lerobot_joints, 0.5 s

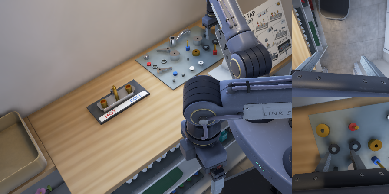R joints 94 38 -22 73 25 55 -43, -85 -704 75, 0 1 -100, 98 21 0, 52. L joints -27 17 -3 85 -17 87 27, 426 127 382, 0 0 -100, 0 100 0, 110. Torso joints 570. Base. Camera 591 428 974, -15 -69 -71, -93 35 -14
{"right_j1.pos": 94.4, "right_j2.pos": 37.9, "right_j3.pos": -21.7, "right_j4.pos": 72.7, "right_j5.pos": 24.6, "right_j6.pos": 54.6, "right_j7.pos": -43.4, "right_grip.pos": 47, "left_j1.pos": -27.2, "left_j2.pos": 17.1, "left_j3.pos": -2.6, "left_j4.pos": 84.5, "left_j5.pos": -17.3, "left_j6.pos": 87.3, "left_j7.pos": 26.9, "left_grip.pos": 100, "t1.pos": 570.5, "forward.pos": 0.0, "left.pos": 0.0, "turn_left.pos": 0.0}

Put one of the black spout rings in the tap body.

{"right_j1.pos": 97.6, "right_j2.pos": 41.2, "right_j3.pos": -20.9, "right_j4.pos": 69.4, "right_j5.pos": 26.1, "right_j6.pos": 54.7, "right_j7.pos": -45.4, "right_grip.pos": 47, "left_j1.pos": -27.2, "left_j2.pos": 17.0, "left_j3.pos": -2.6, "left_j4.pos": 84.6, "left_j5.pos": -17.4, "left_j6.pos": 87.2, "left_j7.pos": 26.9, "left_grip.pos": 100, "t1.pos": 570.5, "forward.pos": 0.1, "left.pos": 0.0, "turn_left.pos": 0.0}
